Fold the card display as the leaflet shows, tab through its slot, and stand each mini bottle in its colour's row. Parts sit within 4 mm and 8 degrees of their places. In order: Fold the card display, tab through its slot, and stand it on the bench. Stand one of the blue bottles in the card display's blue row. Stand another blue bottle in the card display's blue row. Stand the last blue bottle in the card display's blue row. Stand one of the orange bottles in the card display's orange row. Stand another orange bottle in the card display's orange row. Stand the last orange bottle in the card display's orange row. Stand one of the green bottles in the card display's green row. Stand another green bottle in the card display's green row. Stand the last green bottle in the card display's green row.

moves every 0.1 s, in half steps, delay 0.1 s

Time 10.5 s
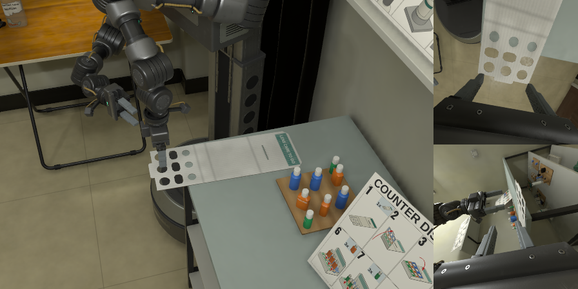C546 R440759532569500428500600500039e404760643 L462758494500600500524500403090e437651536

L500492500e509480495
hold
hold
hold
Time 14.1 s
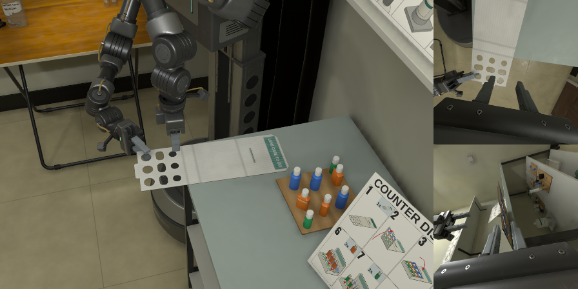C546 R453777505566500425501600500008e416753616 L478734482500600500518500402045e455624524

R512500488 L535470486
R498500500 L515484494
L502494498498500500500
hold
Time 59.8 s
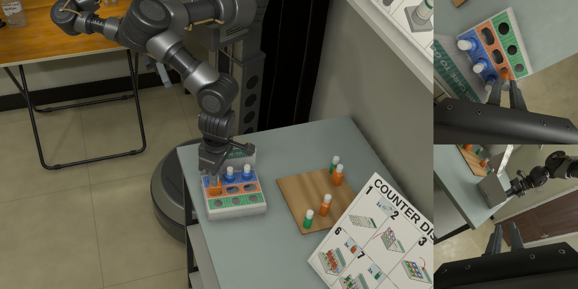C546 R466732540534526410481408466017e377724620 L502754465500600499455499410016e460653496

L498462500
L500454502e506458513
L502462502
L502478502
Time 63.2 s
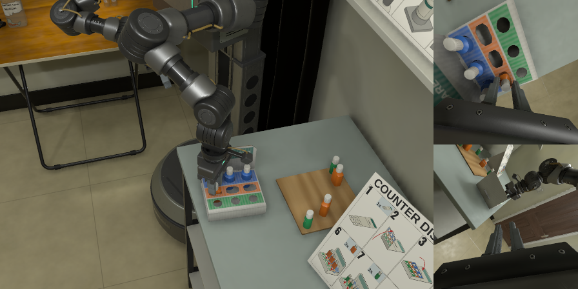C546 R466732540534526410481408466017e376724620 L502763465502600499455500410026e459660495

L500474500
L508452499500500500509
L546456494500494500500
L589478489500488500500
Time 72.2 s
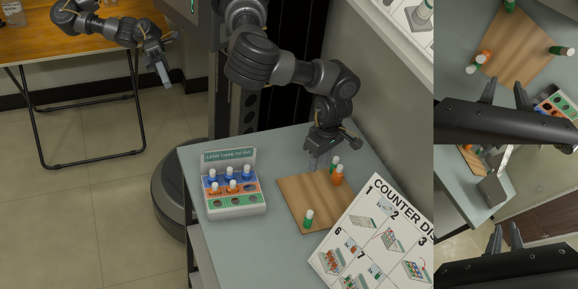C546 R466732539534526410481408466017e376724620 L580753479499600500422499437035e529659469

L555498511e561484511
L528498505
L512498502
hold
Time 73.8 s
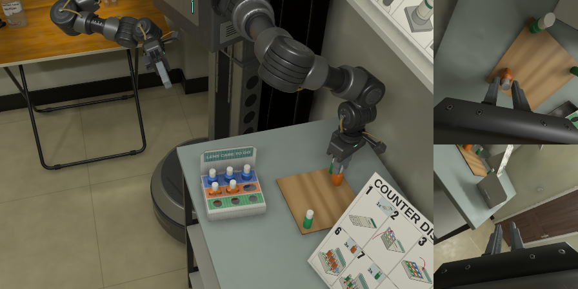C546 R466732539534526410481408466017e376724620 L591760481500600500423500436017e540660470

hold
L500492500
L500452500
L494412499500496500500
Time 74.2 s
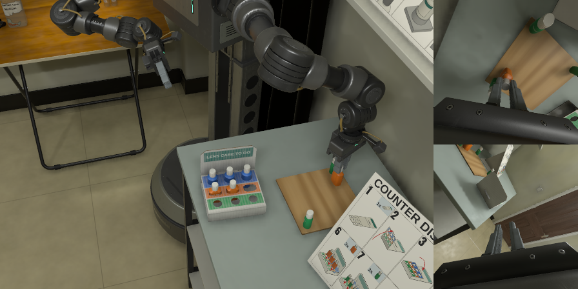C546 R466732539534526410481408466017e376724620 L591757481500600500423500436016e538659470

L470410495500478500500
L445434490500458500500
L427468485500442500500
L422490482500436500500
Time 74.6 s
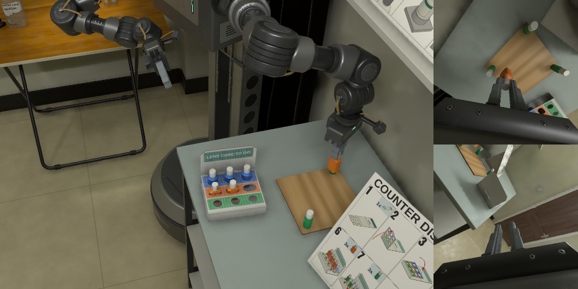C546 R466732540534526410481408466017e376724620 L582743479500600500442500419016e526650471

L420502480500434502500
L420504480500434502500
L418502482502432500500
L416502483502432500500
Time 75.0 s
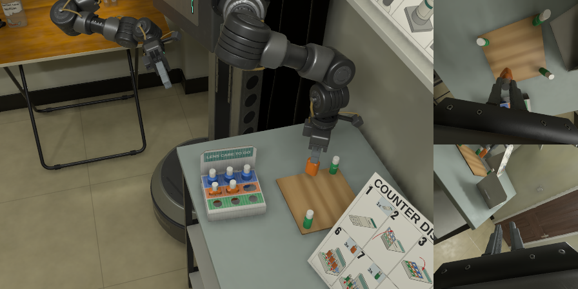C546 R466732539534526410481408466017e376724620 L566744475500600500485500401016e511647473

L410502482500432500500
L406504482500432500500
L398504482500436500500
L391506485500440502500
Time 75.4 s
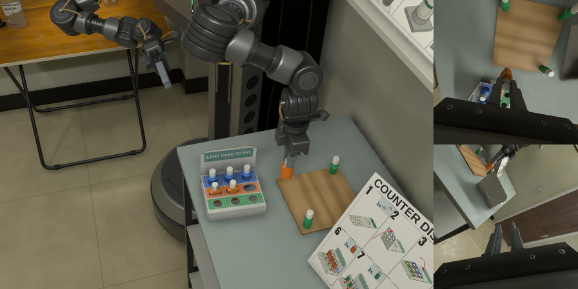C546 R466732539534526410481408466017e376724620 L546744471501600500532500405016e493646478

L389514487500448502500
L400522489500460500500
L438526493500476500500
L478524498
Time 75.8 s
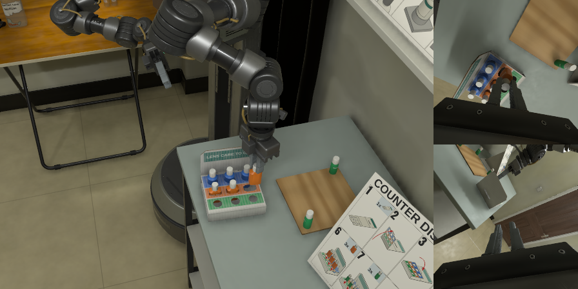C546 R465732540534526410481408466017e376724620 L527748469501600500557500418016e476648485

L500516500
hold
hold
hold
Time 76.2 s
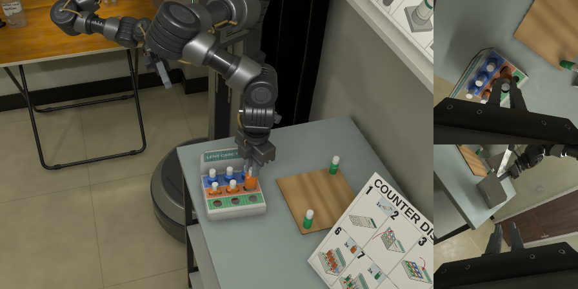C546 R466732539534526410481408466017e376724620 L527751469500600500558500419016e477650484

L500504500
L502512500
L504516501
L502518500
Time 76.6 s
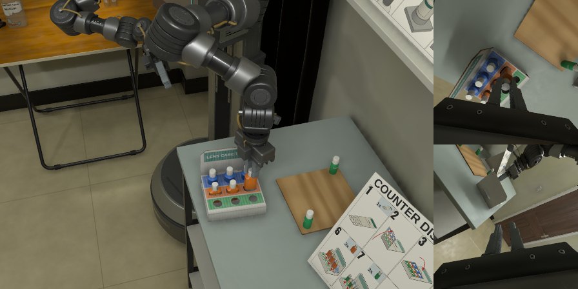C546 R466732539534526410481408466017e376724620 L527753469500600500558500419016e477651484

L500518500
L500516500
L502516500
hold
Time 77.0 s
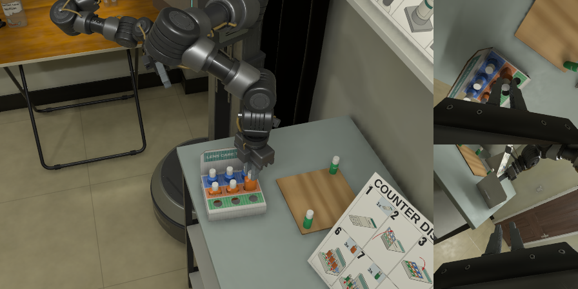C546 R466732540534526410481408466017e376724620 L527756469500600500558500419017e477654483

hold
hold
hold
hold
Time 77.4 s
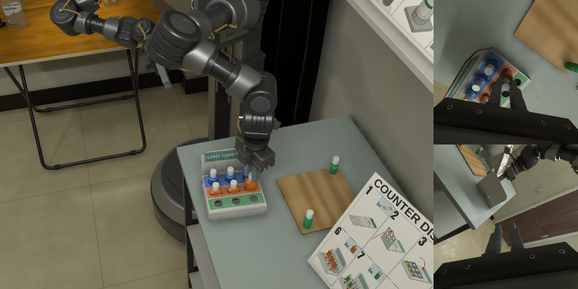C546 R466732540534526410481408466017e376724620 L527756469500600500558500419016e477654483

L500514500
L500528500
L500532500
L500524500500500500510
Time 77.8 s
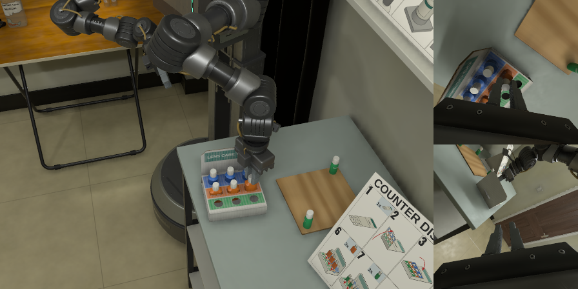C546 R466732539534526410481408466017e376724620 L527760469500600500558500419016e477658481

L500512502
hold
hold
L500496500
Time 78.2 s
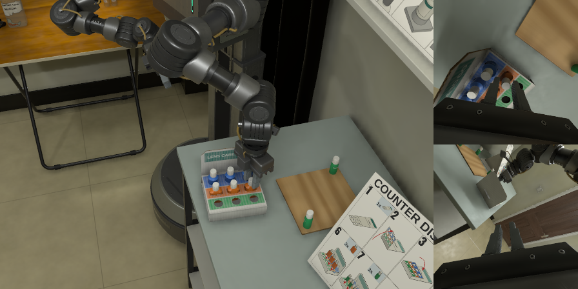C546 R466732539534526410481408466017e376724620 L527762470500600500558500419026e477659481

L500472500
L505452495500502500509e507452509
L532460477500510500500
L564482456500516500500
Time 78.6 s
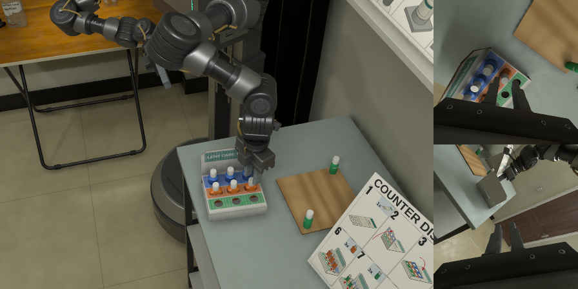C546 R465732540534526410481408466017e376724620 L529755468500600500556500417035e480653481

L583498441500520500500
L586504436500522500500
L584502437500524500500
L583498441500522500500
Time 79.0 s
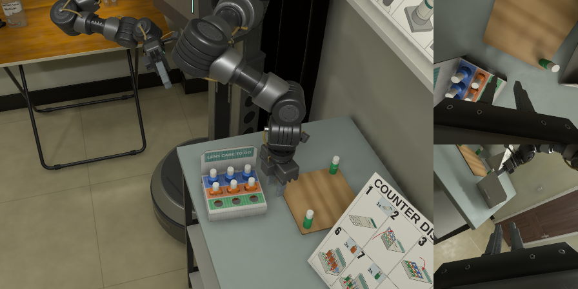C546 R466732539534526410481408466017e376724620 L547755455500600500542500409035e496655474

L583496443498522500500
L581500445498522500500
L563502454498516500500
L542500469500510500500
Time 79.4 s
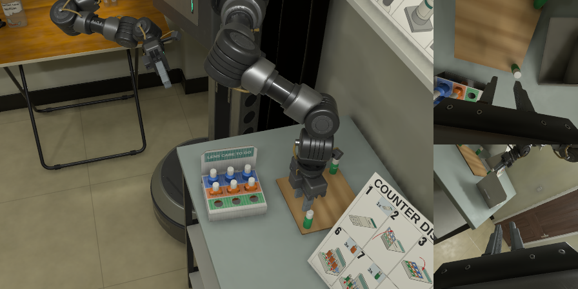C546 R466732539534526410481408466017e376724620 L562755444500600500529500404035e513658469

L519498485
L507496495498502500500
hold
hold
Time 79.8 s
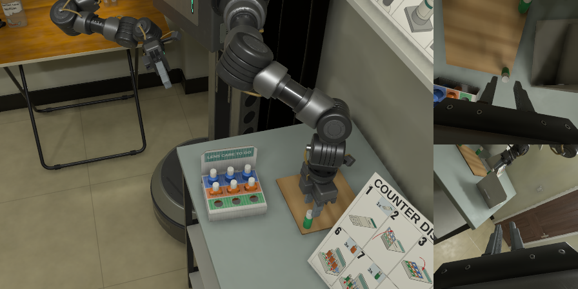C546 R466732540534526410481408466017e376724620 L565755442500600500527500404035e516659469

hold
hold
hold
L498514502
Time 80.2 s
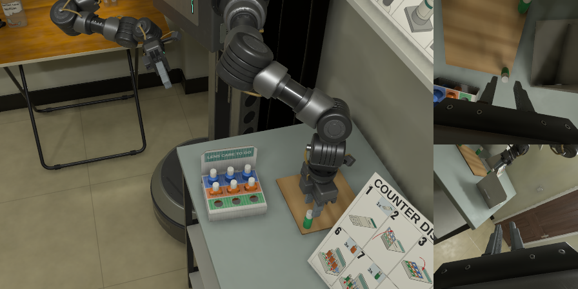C546 R466732539534526410481408466017e376724620 L565755442500600500527500404035e516659469

L498530502
L500538500
L502534498500502500477
L500520500
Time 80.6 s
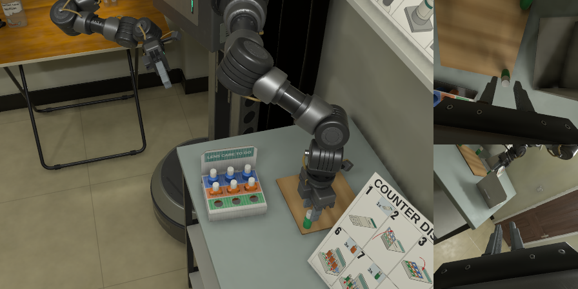C546 R466732539534526410481408466017e376724620 L565761442500600500527500404035e517663468

hold
hold
hold
L500500500
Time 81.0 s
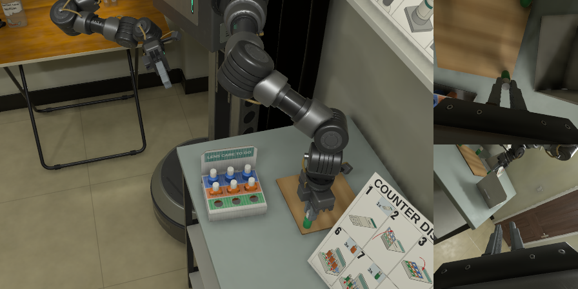C546 R466732540534526410481408466017e376724620 L565762442500600500526500403017e517663468

L500494500
L500458500
L495418503
L470410509500506500500
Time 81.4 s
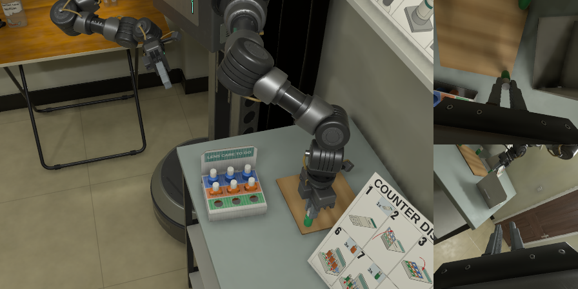C546 R466732539534526410481408466017e376724620 L565754442500600500526500403017e516658469

L443432514500514500500
L416464518500522498500
L399492519502524498500
L393506522502526500500
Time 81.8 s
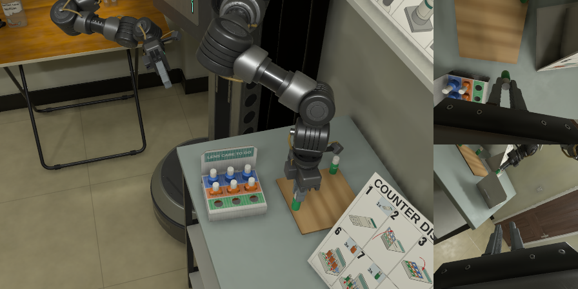C546 R466732539534526410481408466017e376724620 L549745445501600499513499401017e500652474

L393506522502526502500
L394504524500526500500
L394504524500526500500
L392504524500528500500
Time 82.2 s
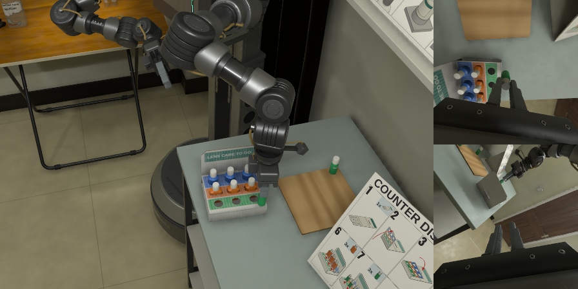C546 R466732539534526410481408466017e376724620 L527747450500600500495500400017e480653481

L395506522500526500500
L399512521500526500500
L411520519502522502500
L445524511500514502500
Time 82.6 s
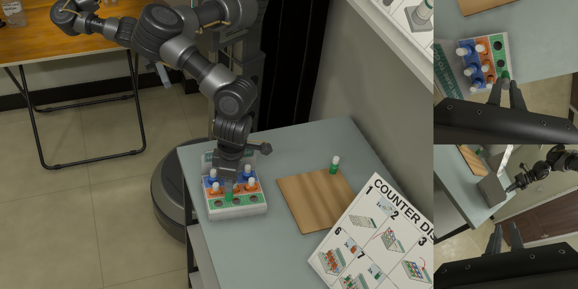C546 R466732540534526410481408466017e376724620 L507749454500600500477500403017e465654491

L479524504
L500516500500500500500
hold
hold
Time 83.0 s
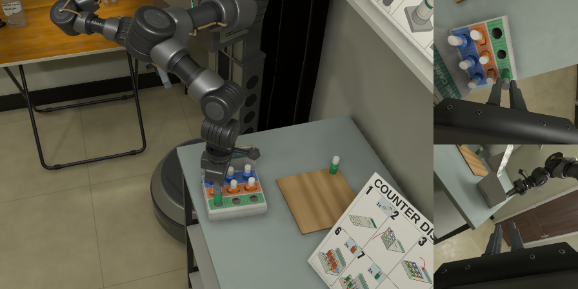C546 R466732539534526410481408466017e376724620 L504753455500600500475500403017e463657492

hold
L500504500
L502510500
L504516501
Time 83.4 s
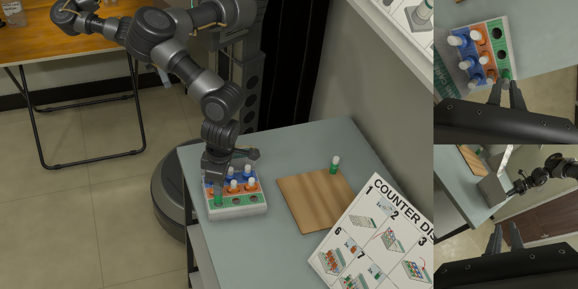C546 R466732540534526410481408466017e376724620 L504754455500600500475500403017e463658491

L502518500
L500518500
L500516500
L500510500
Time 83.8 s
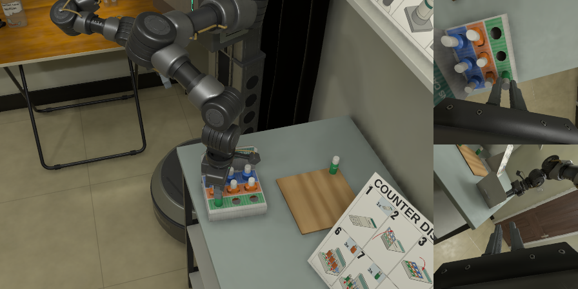C546 R466732539534526410481408466017e376724620 L505757455500600500475500403017e463661491

hold
hold
hold
L500514502
L500528500
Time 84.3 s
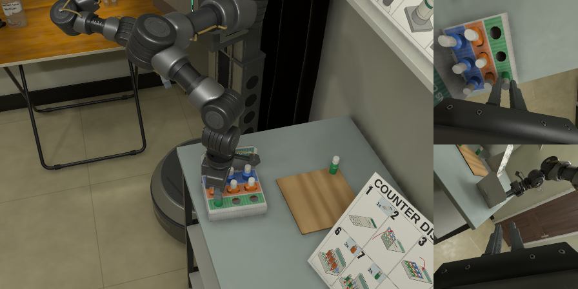C546 R466732540534526410481408466017e376724620 L505759455500600500475500403017e463662490

L500532500
L500524498500500500510
L500512500
hold
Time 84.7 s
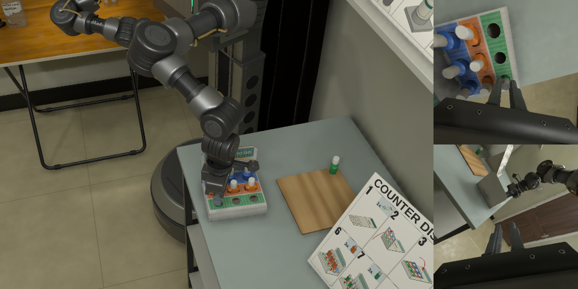C546 R466732539534526410481408466017e376724620 L505764455500600500475500403018e464666489

L500500502
L500496502
L500474500
L508450503500500500509
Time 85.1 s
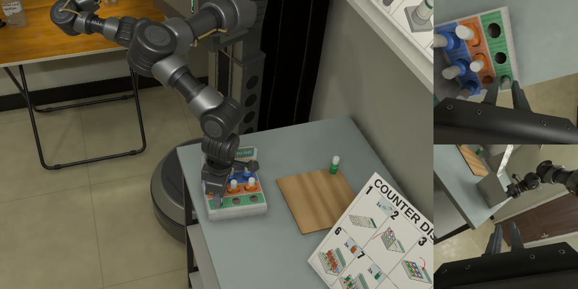C546 R466732539534526410481408466017e376724620 L505762455500600500475500403027e463664490

L540458517
L575480533
L598496541
L603500540
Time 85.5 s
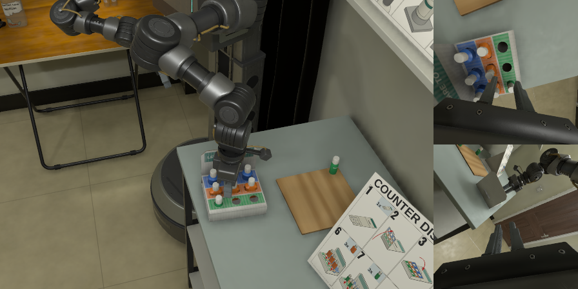C546 R466732540534526410481408466017e376724620 L517756460500600500475500403036e469661486

L602500542
L598498543
L600496544
L600496544e592482461
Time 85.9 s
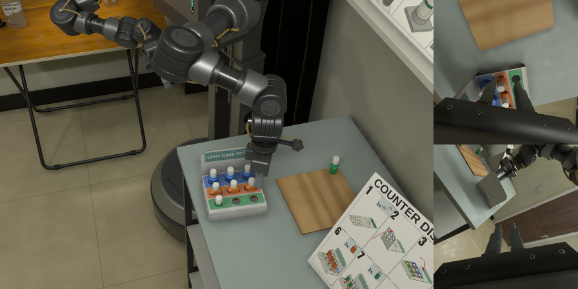C546 R466732540534526410481408466017e376724620 L538756469500600500475500403036e483662477

L600498542e605470465
L600498544
L600498544
L600496544
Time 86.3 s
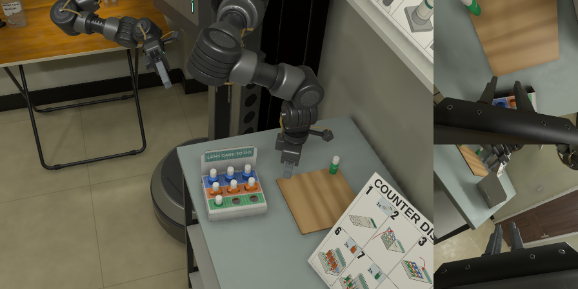C546 R466732539534526410481408466017e376724620 L558755478500600500475500403036e505658471

L598498541
L600498542
L600496542
L594496541e610488509
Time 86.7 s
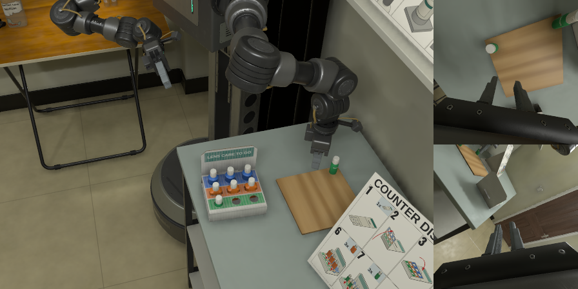C546 R466732539534526410481408466017e376724620 L579755486500600500475500403036e527660468

L573498533e585484511
L547500522
L525498510
L510498504
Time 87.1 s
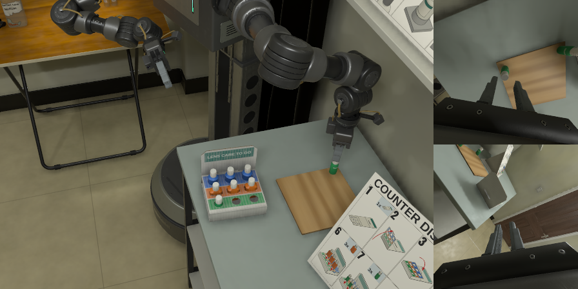C546 R466732540534526410481408466017e376724620 L590755491500600500475500403036e540659470

hold
hold
hold
L500516500
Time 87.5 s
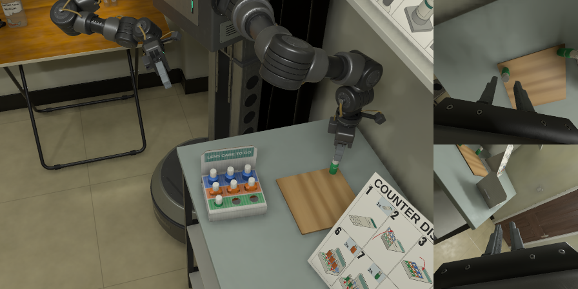C546 R466732539534526410481408466017e376724620 L591755491500600500475500403036e540659470

L500530500
L502536500
L502532500500500500477
L500520500
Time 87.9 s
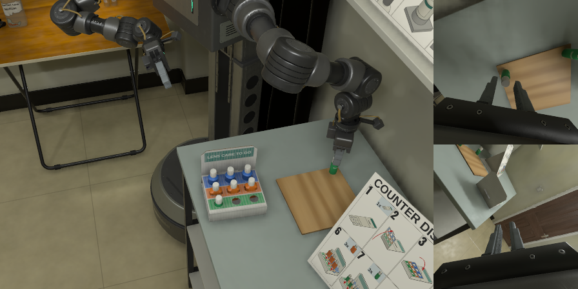C546 R466732539534526410481408466017e376724620 L591761491500600500475500403036e542662470

hold
L500500502
hold
hold
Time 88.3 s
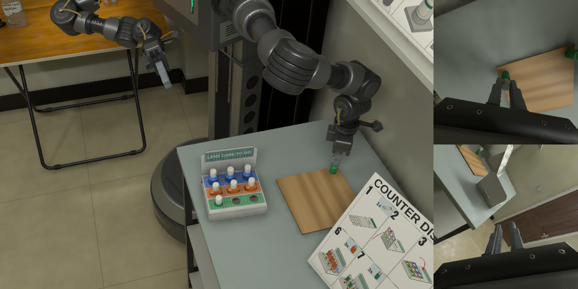C546 R466732539534526410481408466017e376724620 L591762491500600500475500403016e543662470

L500492500
L500458500
L498418500
L492396497e470434511
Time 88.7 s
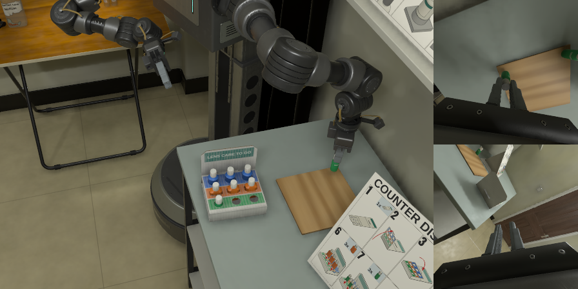C546 R466732539534526410481408466017e377724620 L591754491500600500475500403016e540659470

L483400491e466412519
L458432472500504502500e448418519
L433468452500506500500e423448511
L417492439500508500500
